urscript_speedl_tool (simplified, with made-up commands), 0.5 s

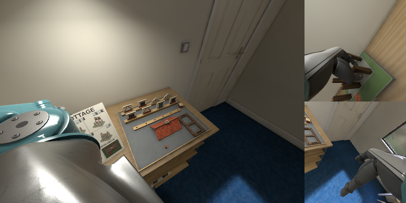R 407 310 59, 0 100 0, 68 0 73, 96, tips 15 -12 123, 21 106 124, 4 106 125. L -546 517 402, -25 97 -9, 38 2 -92, 15, tips 15 -26 124, 16 -67 125, 7 -44 65. Base. Head 43 41. Camera 618, 0 66 75, 100 0 0

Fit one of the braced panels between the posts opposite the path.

right: speedl(in_tool([0.000, 0.000, 0.000, 0.00, 0.00, 0.00]), a=5)
right: rq_move(0)
right: set_thumb([0.000, 0.000, 0.000])
right: set_index([0.000, 0.000, 0.000])
right: set_middle([0.000, 0.000, 0.000])
left: speedl(in_tool([-0.008, -0.001, -0.032, 0.00, 0.00, 0.00]), a=5)
left: rq_move(211)
left: set_thumb([0.000, 0.000, 0.000])
left: set_index([-0.002, 0.000, 0.000])
left: set_middle([-0.002, 0.000, 0.013])
set_base([0.000, 0.000, 0.000])
set_head([0.00, 0.00])
